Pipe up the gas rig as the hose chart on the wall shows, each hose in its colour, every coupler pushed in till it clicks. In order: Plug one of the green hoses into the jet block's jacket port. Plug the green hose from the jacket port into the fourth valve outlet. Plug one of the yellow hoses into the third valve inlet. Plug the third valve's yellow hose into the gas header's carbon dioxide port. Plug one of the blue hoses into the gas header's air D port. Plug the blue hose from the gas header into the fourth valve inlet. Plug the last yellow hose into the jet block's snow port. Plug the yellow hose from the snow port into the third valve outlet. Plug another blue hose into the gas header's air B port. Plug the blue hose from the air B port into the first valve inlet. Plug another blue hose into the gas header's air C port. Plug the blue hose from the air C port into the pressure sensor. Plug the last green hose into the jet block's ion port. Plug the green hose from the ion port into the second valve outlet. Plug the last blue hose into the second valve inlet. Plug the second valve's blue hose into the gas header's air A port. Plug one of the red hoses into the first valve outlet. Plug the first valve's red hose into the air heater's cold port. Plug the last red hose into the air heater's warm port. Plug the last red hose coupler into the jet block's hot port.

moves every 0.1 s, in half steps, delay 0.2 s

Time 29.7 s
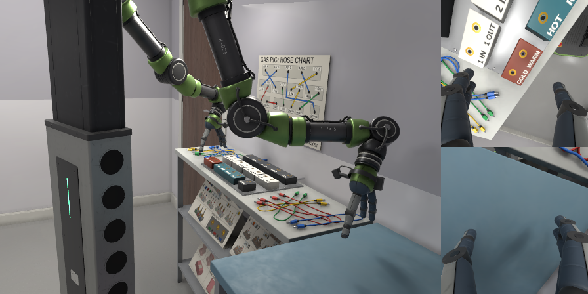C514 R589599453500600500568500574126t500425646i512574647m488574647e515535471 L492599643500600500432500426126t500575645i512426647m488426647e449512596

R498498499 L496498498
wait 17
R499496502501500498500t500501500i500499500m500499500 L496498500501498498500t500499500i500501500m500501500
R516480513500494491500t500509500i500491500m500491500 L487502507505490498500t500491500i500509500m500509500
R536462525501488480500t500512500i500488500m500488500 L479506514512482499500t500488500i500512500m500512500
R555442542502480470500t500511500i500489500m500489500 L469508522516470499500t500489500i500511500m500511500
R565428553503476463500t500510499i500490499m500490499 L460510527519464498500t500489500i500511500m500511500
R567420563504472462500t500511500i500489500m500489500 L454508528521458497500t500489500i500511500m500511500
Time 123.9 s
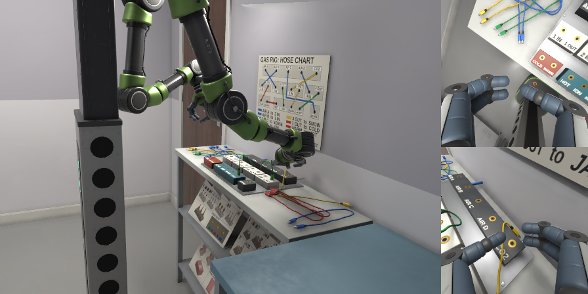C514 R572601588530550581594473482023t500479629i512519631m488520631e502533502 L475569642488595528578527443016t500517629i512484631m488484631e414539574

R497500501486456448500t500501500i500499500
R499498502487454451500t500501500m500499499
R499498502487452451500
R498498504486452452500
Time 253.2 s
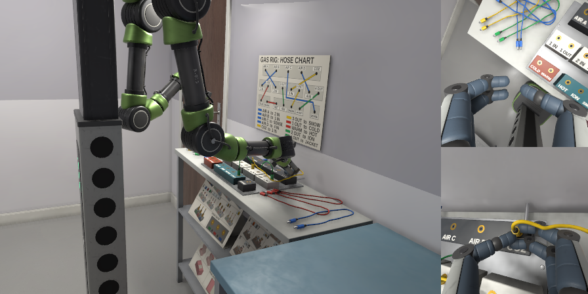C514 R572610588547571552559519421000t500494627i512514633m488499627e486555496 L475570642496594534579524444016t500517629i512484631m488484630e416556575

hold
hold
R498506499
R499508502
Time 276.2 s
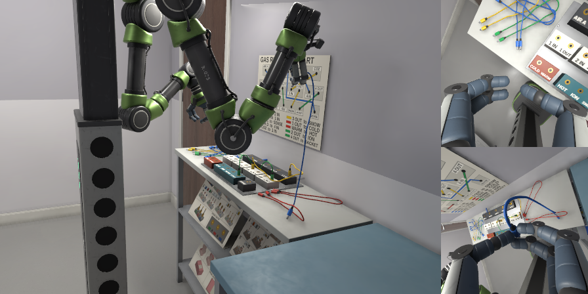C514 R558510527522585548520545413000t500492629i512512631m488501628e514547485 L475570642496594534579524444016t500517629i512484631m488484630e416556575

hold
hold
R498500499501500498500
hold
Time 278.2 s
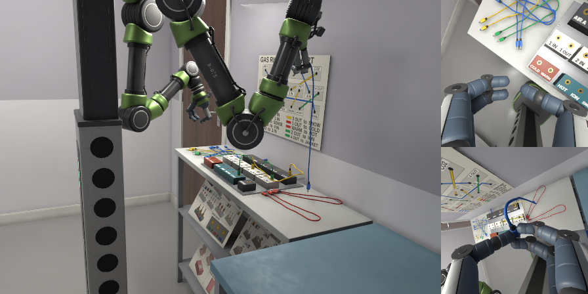C514 R559506528522584549522545413000t500492630i512512631m488501628e516546485 L475570642496594534579524444016t500517629i512484631m488484630e416556575

hold
hold
hold
hold
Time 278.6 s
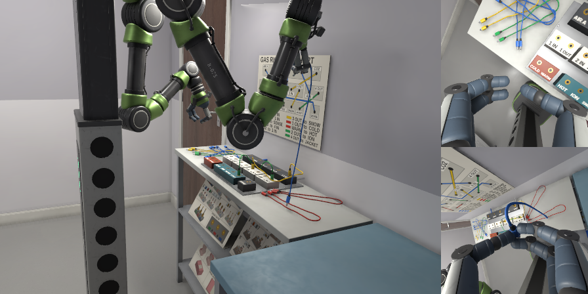C514 R559506528522584549522545413000t500492630i512512631m488501628e516546485 L475570642496594534579524444016t500517629i512484631m488484630e416556575

hold
hold
hold
hold
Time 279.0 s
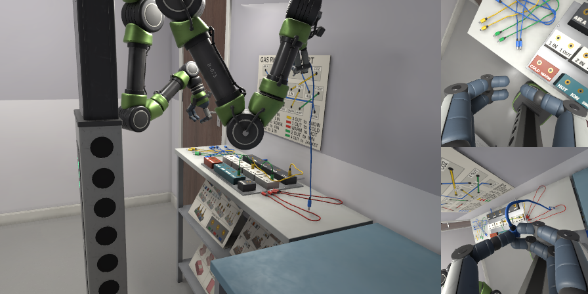C514 R559506528522584549522545413000t500492630i512512631m488501628e516546485 L475570642496594534579524444016t500517629i512484631m488484630e416556575

hold
hold
hold
hold
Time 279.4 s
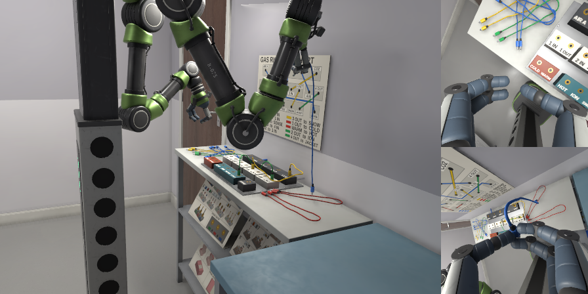C514 R559506528522584549522545413000t500492630i512512631m488501628e516546485 L475570642496594534579524444016t500517629i512484631m488484630e416556575

hold
hold
hold
hold
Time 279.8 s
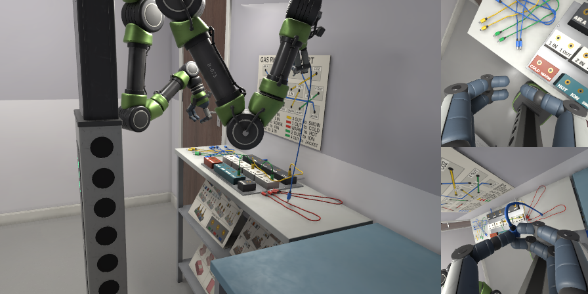C514 R559506528522584549522545413000t500492630i512512631m488501628e516546485 L475570642496594534579524444016t500517629i512484631m488484630e416556575

hold
hold
hold
hold
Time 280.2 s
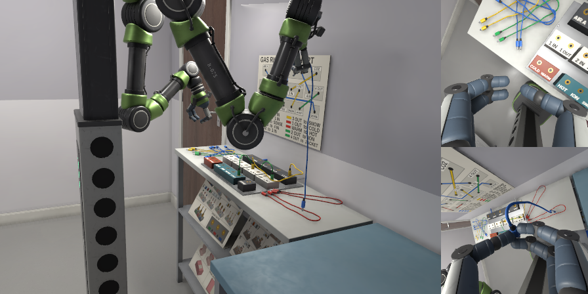C514 R559506528522584549522545413000t500492630i512512631m488501628e516546485 L475570642496594534579524444016t500517629i512484631m488484630e416556575

hold
hold
hold
hold
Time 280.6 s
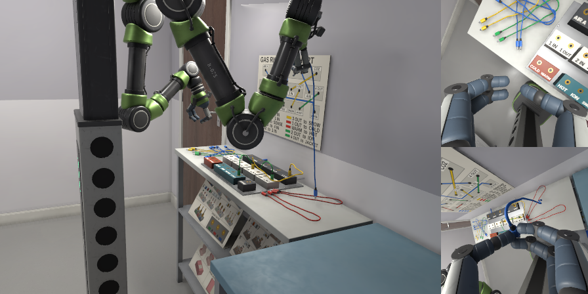C514 R559506528522584549522545413000t500492630i512512631m488501628e516546485 L475570642496594534579524444016t500517629i512484631m488484630e416556575

hold
hold
hold
hold
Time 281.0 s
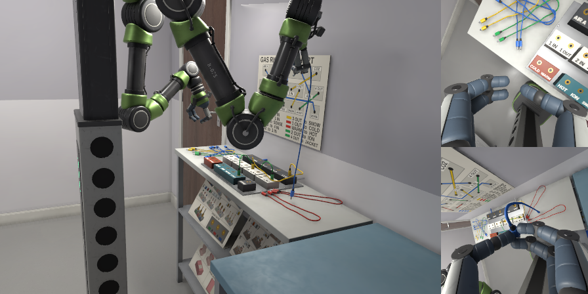C514 R559506528522584549522545413000t500492630i512512631m488501628e516546485 L475570642496594534579524444016t500517629i512484631m488484630e416556575

hold
hold
hold
hold
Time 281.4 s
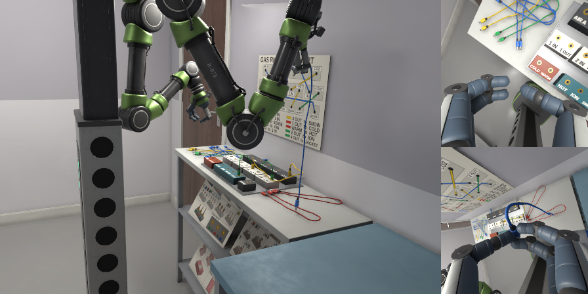C514 R559506528522584549522545413000t500492630i512512631m488501628e516546485 L475570642496594534579524444016t500517629i512484631m488484630e416556575

hold
hold
hold
hold
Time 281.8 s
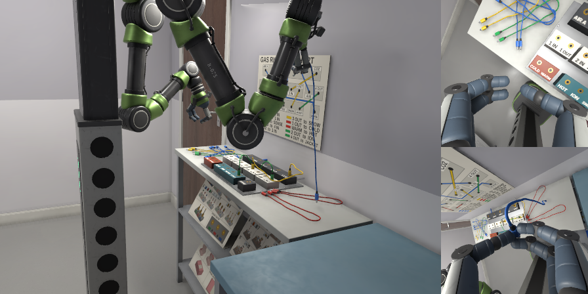C514 R559506528522584549522545413000t500492630i512512631m488501628e516546485 L475570642496594534579524444016t500517629i512484631m488484630e416556575

hold
hold
hold
hold
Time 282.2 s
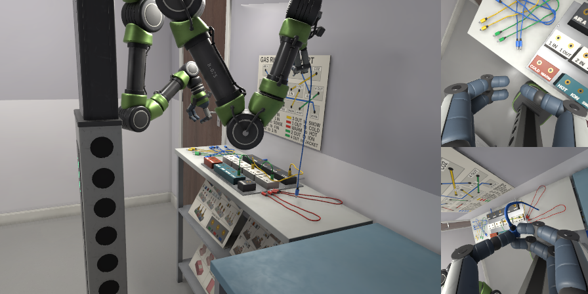C514 R559506528522584549522545413000t500492630i512512631m488501628e516546485 L475570642496594534579524444016t500517629i512484631m488484630e416556575

hold
hold
hold
hold
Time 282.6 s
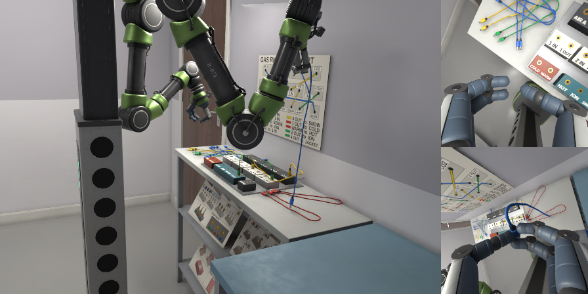C514 R559506528522584549522545413000t500492630i512512631m488501628e516546485 L475570642496594534579524444016t500517629i512484631m488484630e416556575

hold
hold
hold
hold
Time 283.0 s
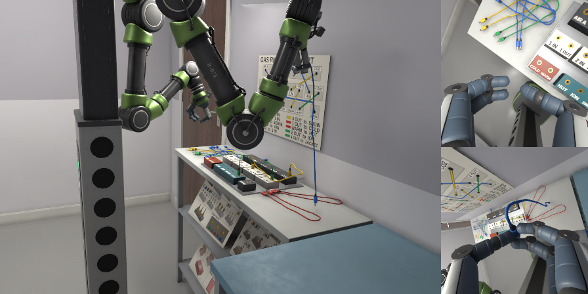C514 R559506528522584549522545413000t500492630i512512631m488501628e516546485 L475570642496594534579524444016t500517629i512484631m488484630e416556575

hold
hold
hold
hold
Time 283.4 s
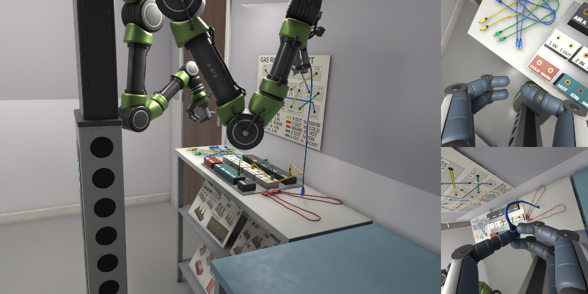C514 R559506528522584549522545413000t500492630i512512631m488501628e516546485 L475570642496594534579524444016t500517629i512484631m488484630e416556575

hold
hold
hold
hold
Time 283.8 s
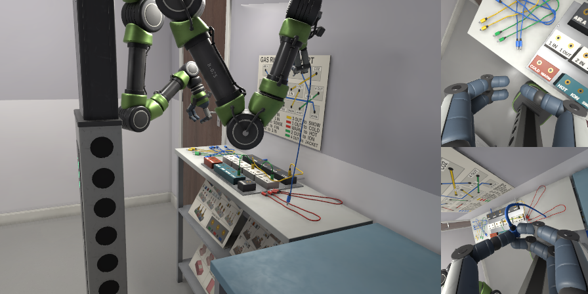C514 R559506528522584549522545413000t500492630i512512631m488501628e516546485 L475570642496594534579524444016t500517629i512484631m488484630e416556575

hold
R517514497506498501500
R536534496512496499500
R562558493518494500500
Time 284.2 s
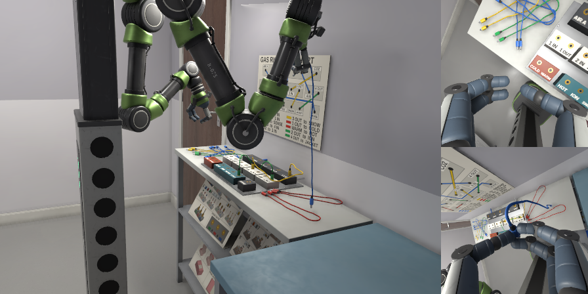C514 R559506528522584549522545413000t500492630i512512631m488501628e516546485 L475570642496594534579524444016t500517629i512484631m488484630e416556575

R576574496521494499500
R580586507523496498500
R570592525524498497500i500485489m500498499
R551592550521502495500t500508496i500484488m500497498
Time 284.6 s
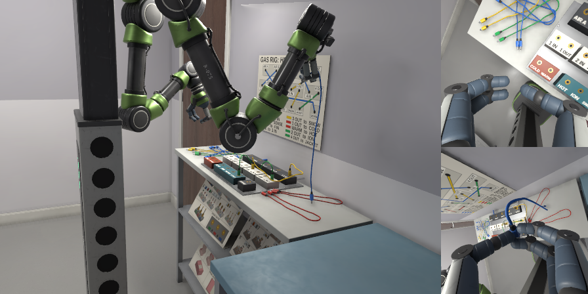C514 R567513527520580557524552418000t500492630i512512631m488501628e510549484 L475570642496594534579524444016t500517629i512484631m488484630e416556575

R530588574514504494500t500510495i500483487m500496497
R507582591507506490500t500511493i500481485m500494496
R493576602501508489500t500513492i500480484m500493495
R479568608497508487500t500514491i500479483m500492495
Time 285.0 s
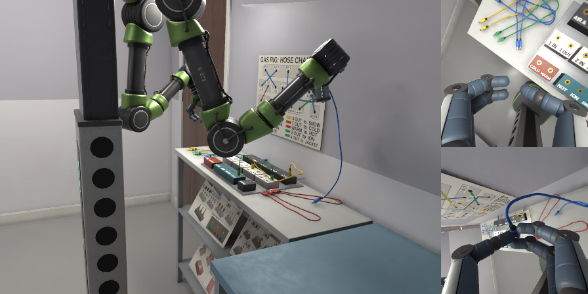C514 R577528534521572566525561425000t500492629i512512631m488500628e502552485 L475570642496594534579524444016t500517629i512484631m488484630e416556575

R473564610494508486500m500493495
R468560612490506484500t500515491i500478482m500493495
R464560610487504482500i500477482m500493495
R462562609486502479500
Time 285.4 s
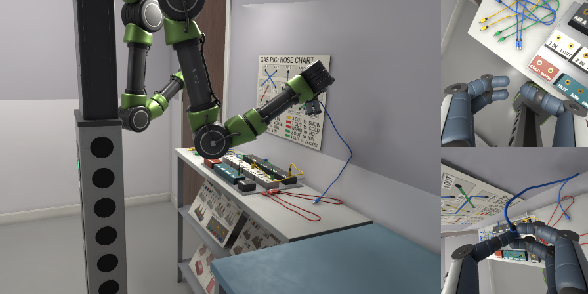C514 R575542553529571564526559423000t500492629i512512631m488499627e489555490 L475570642496594534579524444016t500517629i512484631m488484630e415556575

R462566606484502478500
R459570603482500477500
R459572598481500477500
R457578593482498477500
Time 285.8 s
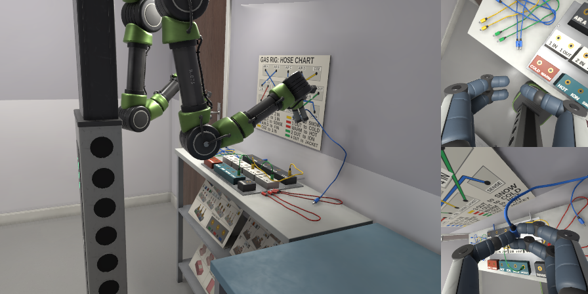C514 R570553571538573557530549418000t500493629i512512631m488498627e482556492 L475570642496594534579524444016t500517629i512484631m488484630e416556575

R455586585484496478500
R453594575488496480500
R453600566490496484500
R458606557491496487500
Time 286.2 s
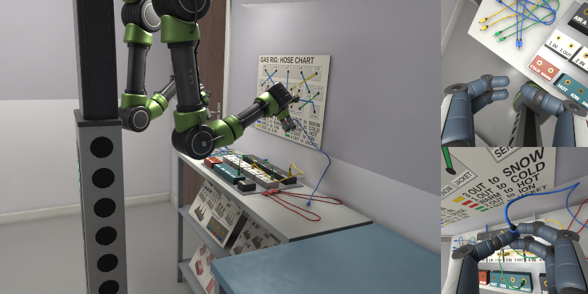C514 R565564584545573551536537414000t500493629i512512631m488498627e480557492 L475570642496594534579524444016t500517629i512484631m488484630e416556575

R464610549492496489500
R472614542492496489500
R480614535494496490500
R489600526494498490500
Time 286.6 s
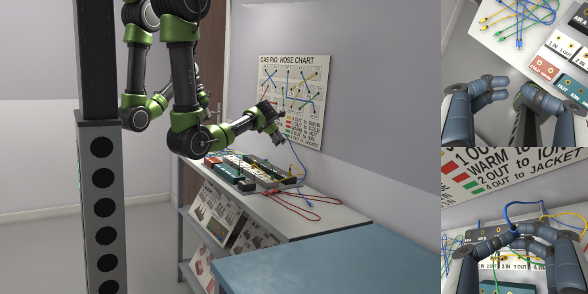C514 R558582594550572547540529413000t500493629i512512631m488498627e477557492 L475570642496594534579524444016t500517629i512484631m488484630e416556575

R496580516495498493500t500514492i500477481
R498548508
R499524502t500511495i500479483m500496496
Rt500507498i500481485m500498498
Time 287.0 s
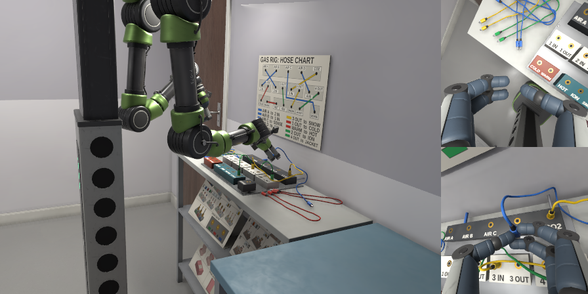C514 R556599599554571545543523413000t500493629i512512631m488498627e477557493 L475570642496594534579524444016t500517629i512484631m488484630e416556575

Rt500504499i500485489m500501500
hold
hold
hold
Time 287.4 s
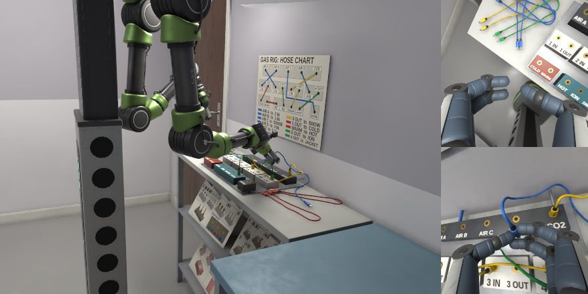C514 R556602600554571545544522413000t500492630i512512632m488499628e478557494 L475570642496594534579524444016t500517629i512484631m488484630e416556575

R515500510
R530502520498498499500
R544506529497496496500
R544514532497494496500
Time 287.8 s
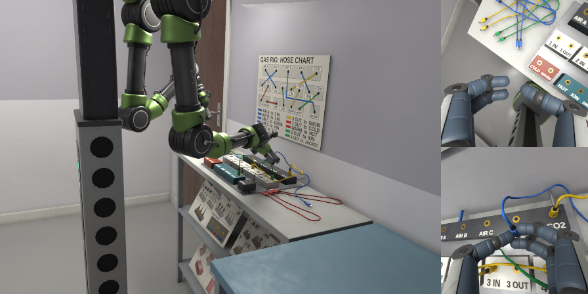C514 R557602600554571545544522413000t500492630i512512631m488500628e480556496 L475570642496594534579524444016t500517629i512484631m488484630e416556575

R536518527497494496500
R524522519496496498500
R512520511
R504516505498498499500
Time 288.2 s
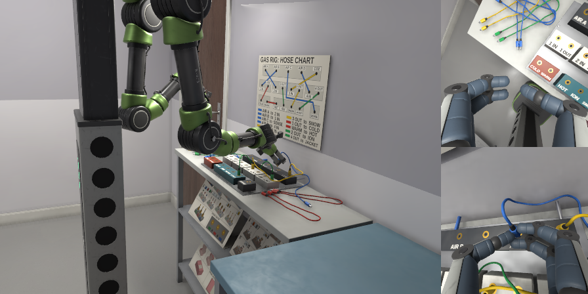C514 R564604605554571545546520414000t500492630i512512631m488500628e485555501 L475570642496594534579524444016t500517629i512484631m488484630e416556575

R501512503
R499512502
R498510499
R495506497
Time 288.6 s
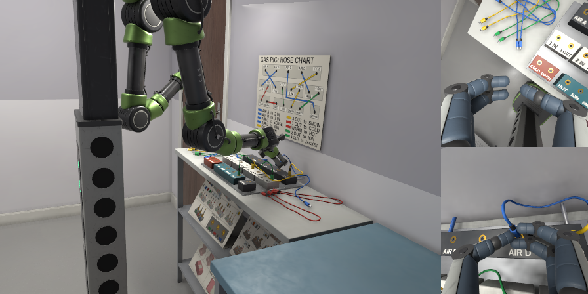C514 R565607607553571545548519414000t500492630i512512631m488500628e487554504 L475570642496594534579524444016t500517629i512484631m488484630e415556575

R490504493
R487504491t500509493i500495500m500498499
R488502492t500511492i500497502m500495498
Rt500513490i500495500m500494496
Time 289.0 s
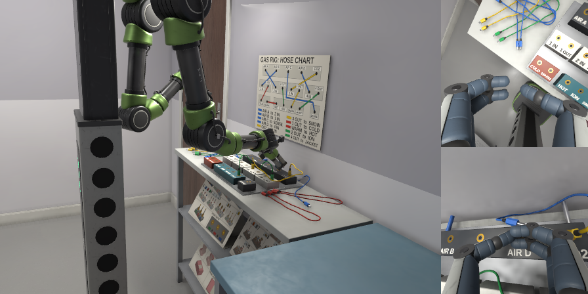C514 R565609607553571545548519414000t500493630i512502624m488501628e487554504 L475570642496594534579524444016t500517629i512484631m488484630e416556575

Rt500513490i500493498m500492495
Rt500513490i500493497
Rt500513489i500492496m500492495
Rt500511492i500494498m500493497
